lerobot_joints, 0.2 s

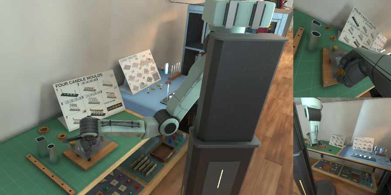R joints -108 29 76 -38 -104 84, 13 589 76, 0 -1 -100, 97 25 0, 21, tips 20 36 148, 31 76 149, 8 77 149, -13 52 67. Torso joints 730. Base. Camera -801 357 821, 88 -5 -47, -4 -100 3
{"j1.pos": -108.4, "j2.pos": 29.0, "j3.pos": 75.9, "j4.pos": -38.1, "j5.pos": -104.5, "j6.pos": 84.0, "grip.pos": 18, "thumb_x.pos": 20.0, "thumb_y.pos": 36.1, "thumb_z.pos": 148.2, "index_x.pos": 31.0, "index_y.pos": 75.9, "index_z.pos": 149.4, "middle_x.pos": 8.2, "middle_y.pos": 76.8, "middle_z.pos": 149.2, "ring_x.pos": -13.4, "ring_y.pos": 52.2, "ring_z.pos": 67.4, "t1.pos": 730.3, "forward.pos": 0.0, "left.pos": 0.0, "turn_left.pos": 0.0}

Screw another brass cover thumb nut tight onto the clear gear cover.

{"j1.pos": -107.3, "j2.pos": 22.6, "j3.pos": 86.2, "j4.pos": -35.3, "j5.pos": -95.4, "j6.pos": 65.8, "grip.pos": 21, "thumb_x.pos": 19.0, "thumb_y.pos": 34.1, "thumb_z.pos": 148.2, "index_x.pos": 31.0, "index_y.pos": 77.9, "index_z.pos": 149.4, "middle_x.pos": 8.2, "middle_y.pos": 79.8, "middle_z.pos": 149.2, "ring_x.pos": -13.4, "ring_y.pos": 52.3, "ring_z.pos": 67.5, "t1.pos": 730.3, "forward.pos": -0.1, "left.pos": 0.0, "turn_left.pos": 0.0}
